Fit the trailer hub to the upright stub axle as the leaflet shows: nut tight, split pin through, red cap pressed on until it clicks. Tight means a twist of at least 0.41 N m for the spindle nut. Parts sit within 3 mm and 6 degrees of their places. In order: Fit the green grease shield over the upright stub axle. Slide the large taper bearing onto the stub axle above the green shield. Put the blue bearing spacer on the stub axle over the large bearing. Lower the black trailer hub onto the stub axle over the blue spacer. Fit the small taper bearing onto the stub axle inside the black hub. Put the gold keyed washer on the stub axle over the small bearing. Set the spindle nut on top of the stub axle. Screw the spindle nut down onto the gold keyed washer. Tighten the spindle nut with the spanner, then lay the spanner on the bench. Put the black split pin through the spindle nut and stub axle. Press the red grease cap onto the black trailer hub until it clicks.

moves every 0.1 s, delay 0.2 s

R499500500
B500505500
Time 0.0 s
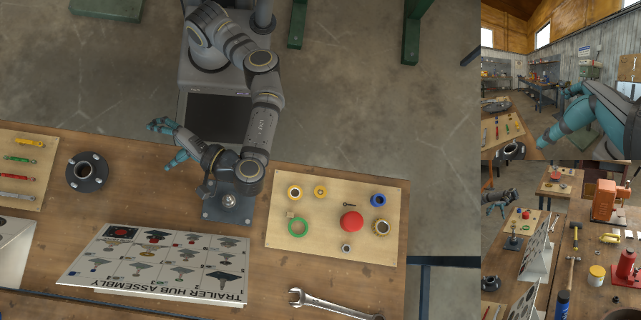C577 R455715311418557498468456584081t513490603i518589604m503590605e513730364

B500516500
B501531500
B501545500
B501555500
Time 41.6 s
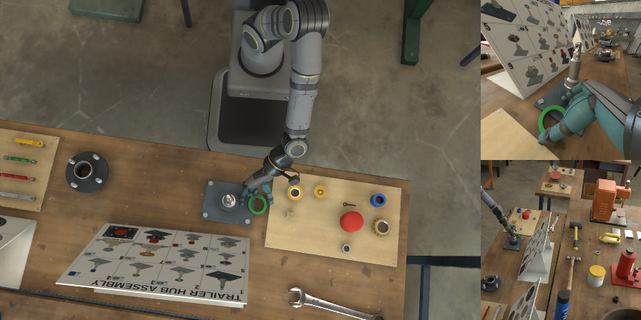C577 R511787290506576435400500491050t512496604i509580605m505536562e534699381

R493485501504476501500
R494485500503476501500i502501500
R495485499503476501500i503499501
R495486499503477502500
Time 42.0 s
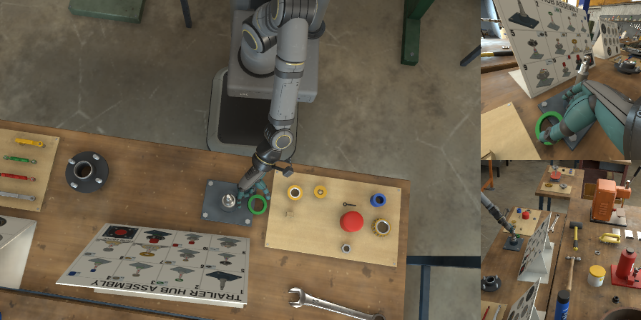C577 R509783290522579442406500465050t513497605i509583605m505536562e528695387

R495486500503477502500
R496489500503481502500
R496490500502485502500
R497493500502488501500
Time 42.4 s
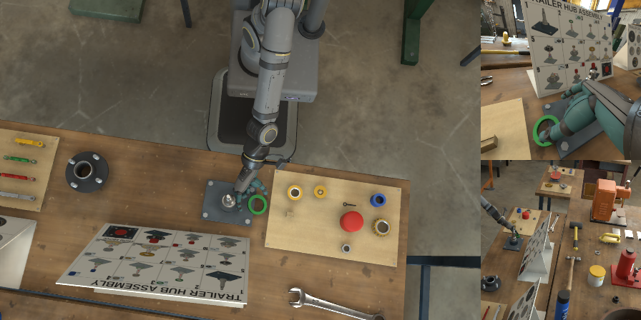C577 R508779291533581451417500444050t512497605i512582605m505536562e521693390

R498494500502490501500
R497493500501490501500
R497492499501490501500
R497492499501489501500
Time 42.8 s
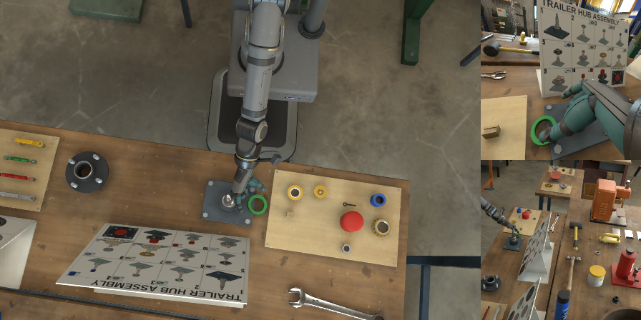C577 R507776291539583460428500430049t512497605i512582605m505536562e514692392

R498492498501489501500e474502505
R498493498500490501500e476502504
R498493498500493500500e481502504
R498495498500496500500
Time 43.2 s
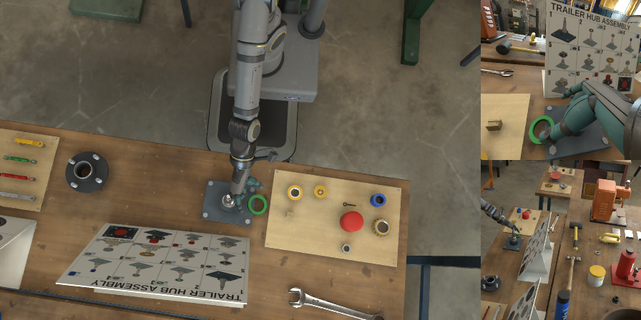C577 R507774291542584466437501422049t512497605i512582605m505536562e508692394

hold
R499499499500499500500
hold
hold
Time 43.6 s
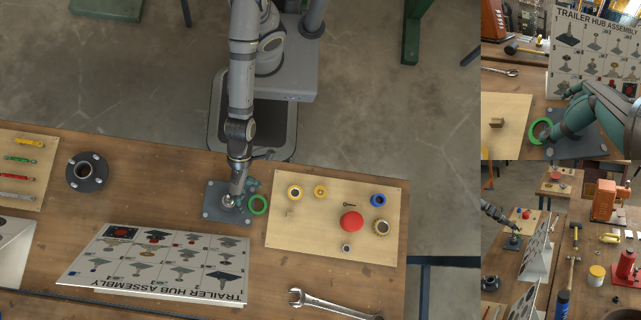C577 R507772291544584469442500418049t512497605i512582605m505536562e504693395

hold
R502507499
R504514498
R507523496
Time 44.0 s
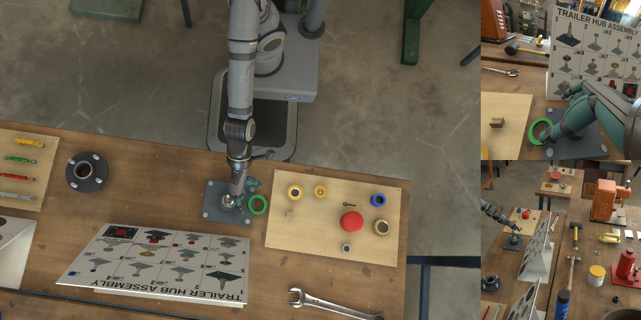C577 R507772291544584469442500418049t512497605i512582605m505536562e503693395

R508530495
R509533495
R509534496
R507532497
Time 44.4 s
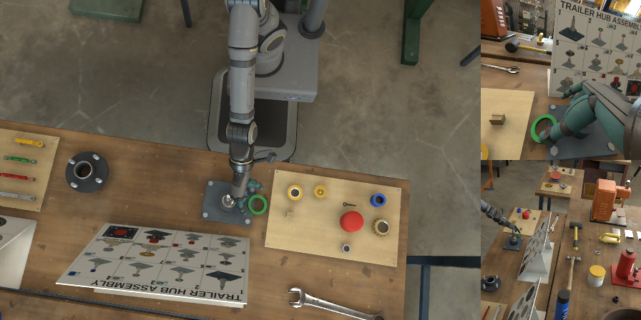C577 R508778290544584469442500418049t512497605i512582605m505536562e502694391

R505528498
R503522499
R502517500
R501512500
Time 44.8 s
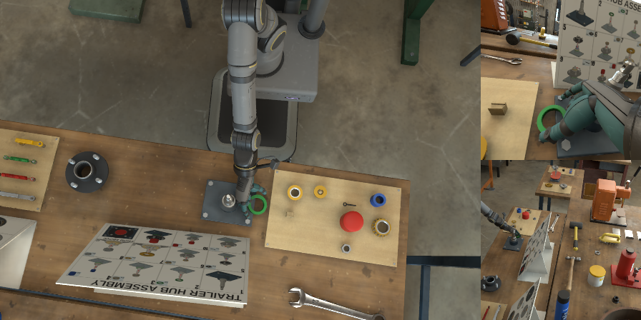C577 R511789289544584469443500418049t512497605i512582605m505536562e501697383

R501512499501499499500t500503500i500498500
Rt500505500i499495500
hold
Rt500504500i498494500
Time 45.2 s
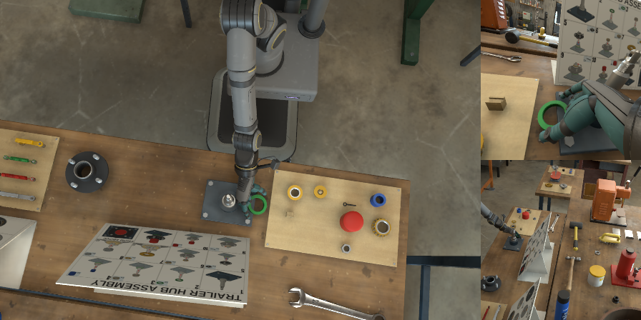C577 R511791289543584467442498419049t513498605i514582606m505536562e500698381

R503510499t500504500i498493500
Rt500504500i498493500
Rt500504500i498492501
Rt500504500i498491501
